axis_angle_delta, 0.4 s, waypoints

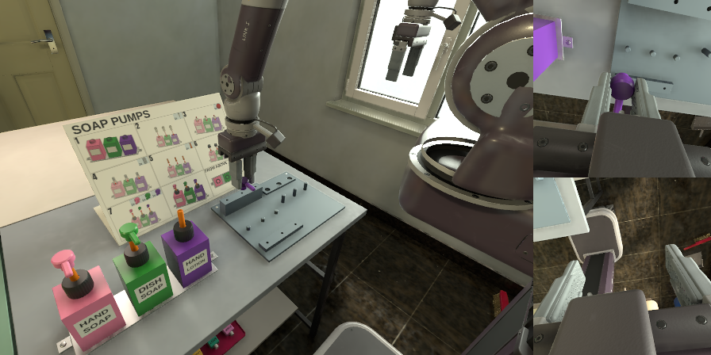R 349 -276 362, 0 0 -100, 0 -100 0, 94. L 444 208 163, -1 0 -100, -2 -100 0, 27. Base. Camera 35 536 519, 59 -59 -55, -68 -73 5

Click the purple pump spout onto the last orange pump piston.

right position: 0.0 0.0 0.0; rotation: -0.98 -0.18 -0.05 0.1
left position: -0.9 10.8 3.6; rotation: 0.41 0.83 0.38 1.2; gripper: 0.1
base: 0.0 0.0 0.0
